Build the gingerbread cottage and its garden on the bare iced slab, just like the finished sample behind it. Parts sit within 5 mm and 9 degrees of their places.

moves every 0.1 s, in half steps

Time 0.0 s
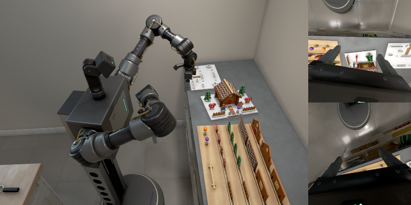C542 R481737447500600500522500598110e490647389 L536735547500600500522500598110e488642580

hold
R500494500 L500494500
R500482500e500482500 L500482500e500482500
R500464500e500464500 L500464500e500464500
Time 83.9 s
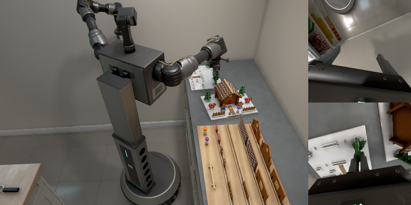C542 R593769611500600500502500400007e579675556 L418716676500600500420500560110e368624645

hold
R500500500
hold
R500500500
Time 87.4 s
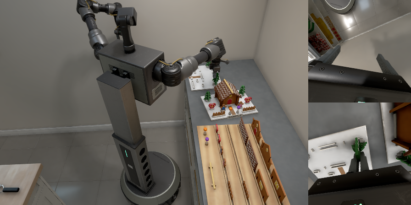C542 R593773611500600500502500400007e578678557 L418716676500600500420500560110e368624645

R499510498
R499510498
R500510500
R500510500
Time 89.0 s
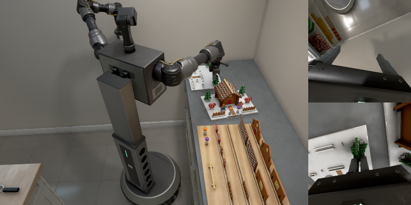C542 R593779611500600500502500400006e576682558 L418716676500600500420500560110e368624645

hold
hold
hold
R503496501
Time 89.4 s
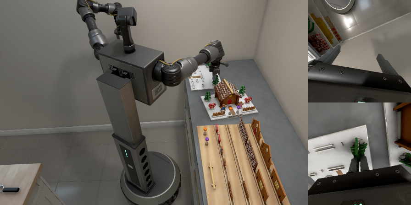C542 R593779611500600500502500400006e576682558 L418716676500600500420500560110e368624645

R503494501
R500494500
R500498500
R500504500
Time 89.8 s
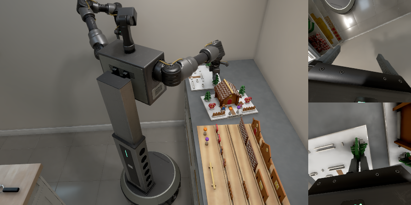C542 R593778611500600500502500400006e577681558 L418716676500600500420500560110e368624645

R500508500
R500510500
R500512500
R500516500
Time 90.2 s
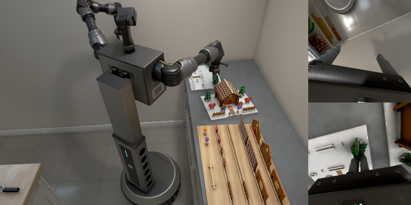C542 R593779611501600500502500400006e576682558 L418716675500600500420500560110e368624645

R501500502
hold
R504500502
hold
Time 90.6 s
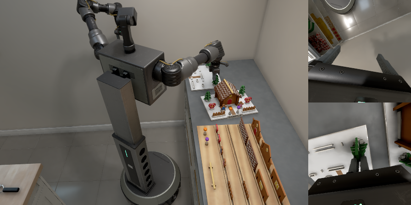C542 R593779611500600500502500400006e576682558 L418716676500600500420500560110e368624645

hold
hold
R500500500
R500498500
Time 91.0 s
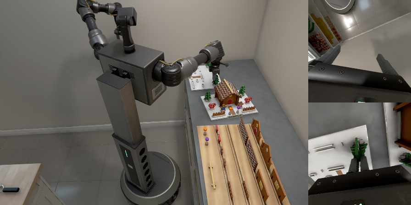C542 R593779611500600500502500400006e576682558 L418716676500600500420500560110e368624645

R500494500
hold
R497496499
R497504499
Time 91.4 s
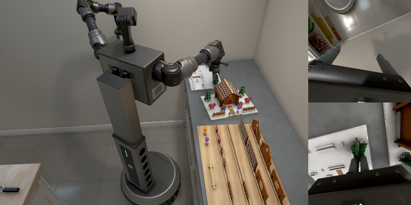C542 R593778611500600500502500400006e577681558 L418716676500600500420500560110e368624645

R498508501
R500512500
R500510500
R500514500
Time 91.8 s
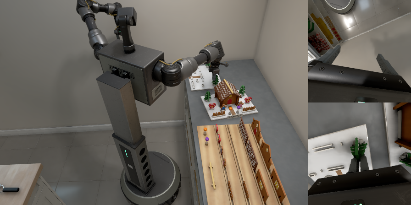C542 R593779611500600500502500400006e576682558 L418716675500600500420500560110e368624645

R501516502
R501512502
R500510500
hold
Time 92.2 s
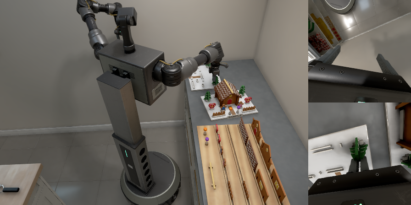C542 R593781611500600500502500400006e576684558 L418716676500600500420500560110e368624645

hold
hold
hold
R501500502500500500500
hold
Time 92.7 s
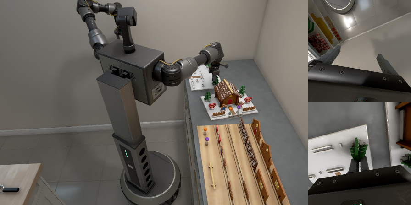C542 R593781611501600500502500400006e576684559 L418716676500600500420500560110e368624645

hold
hold
R500500500
hold
hold
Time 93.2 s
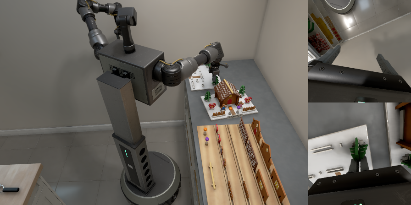C542 R593781611501600500502500400006e576684559 L418716676500600500420500560110e368624645

hold
R500500500500500500518
hold
hold
hold
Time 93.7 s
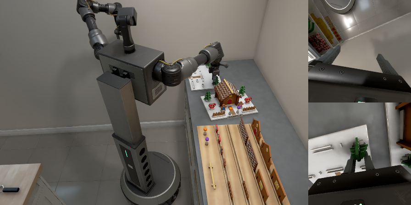C542 R593781611501600500502500400024e576684559 L418716676500600500420500560110e368624645

R500496500
R500484500501500502500
R499466498
R499436498
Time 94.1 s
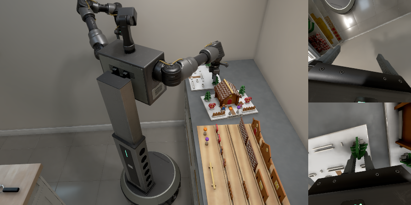C542 R593779611500600500502500400024e577682558 L418716676500600500420500560110e368624645

R498410494
R496396479
R494400458500496500500
R493420438500478500500
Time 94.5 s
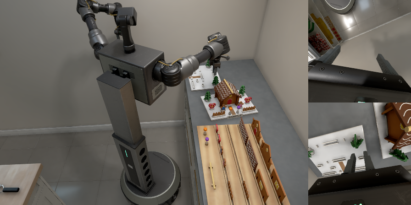C542 R592760608501600501503501400024e583669550 L418716676500600500420500560110e368624645

R492446422498458501500
R491472413498442501500
R490492411498436501500e535470422
R488506412498432501500
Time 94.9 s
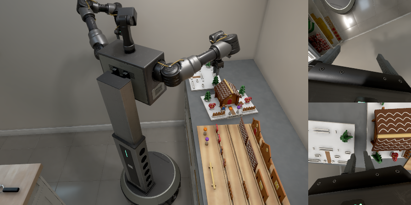C542 R591753591501600501537500407024e591661534 L418716676500600500420500560110e368624645

R488512412498432501500
R488514415498432501500
R491514416498432501500
R490514418500432500500
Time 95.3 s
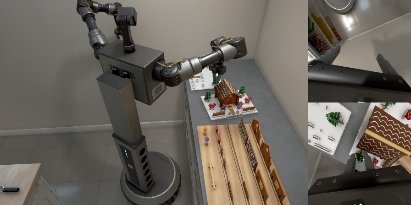C542 R588755575501600500575500434024e596659520 L418716676500600500420500560110e368624645

R489516417501432502500
R489516417499432503500e511498433
R491516416498432501500e510504431
R489514414500432500500e509522422
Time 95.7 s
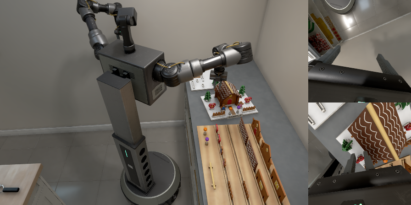C542 R586758558500600500597500476024e599659506 L418716676500600500420500560110e368624645

R488514408500434500500e509528411
R487518399500434500500
R487520396500436500500
R490528407498446501500
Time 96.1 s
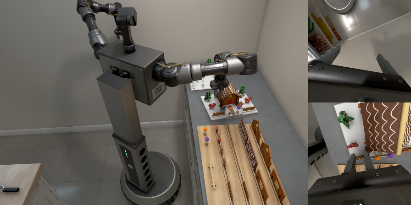C542 R584761541500600501599500516024e600665487 L418716676500600500420500560110e368624645

R490532426498462501500e493540431
R493538457500480500500
R497536481
R500524496
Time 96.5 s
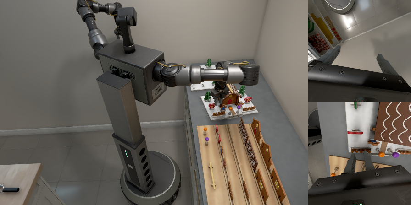C542 R583769528500600501592500539024e600671477 L418716675500600500420500560110e368624645

hold
hold
R500498500
hold
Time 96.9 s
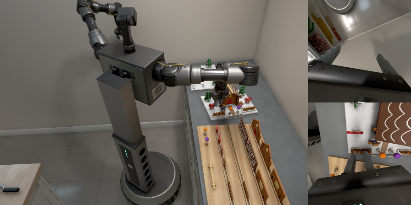C542 R583770528500600500592500538024e600672477 L418716676500600500420500560110e368624645

hold
B500500499
B500500490
B500500475
